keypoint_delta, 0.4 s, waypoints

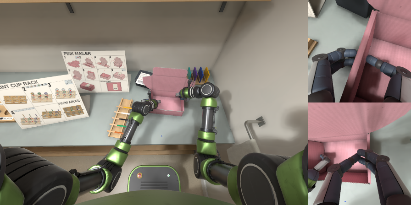R 178 689 472, -9 91 41, 99 14 -7, 0, tips 0 -6 144, 12 3 146, -12 3 146. L -33 782 498, -13 74 66, 99 6 13, 20, tips 0 22 128, 12 -14 129, -12 -16 130. Base. Head 0 58. Camera 800, 0 85 53, 100 0 0

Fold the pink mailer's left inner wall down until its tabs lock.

R500500500t500502499i500499500m500499500 L497500501500497499518498505t500496500i500503499m500505499 B500500500
